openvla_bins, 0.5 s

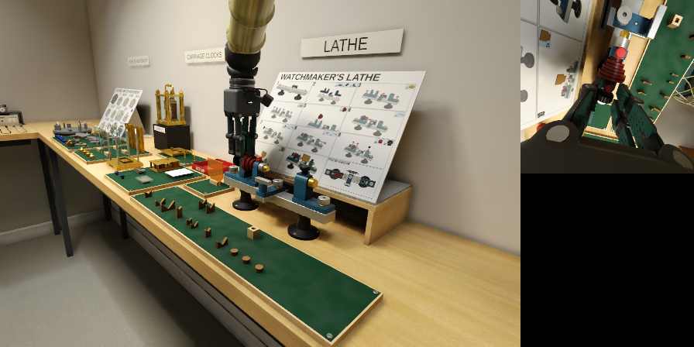R -48 -67 773, -3 96 29, -72 18 -66, 25. Base. Camera 305, 3 -96 -29

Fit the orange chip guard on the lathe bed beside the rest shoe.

116 112 146 126 191 147 58 128 128 128
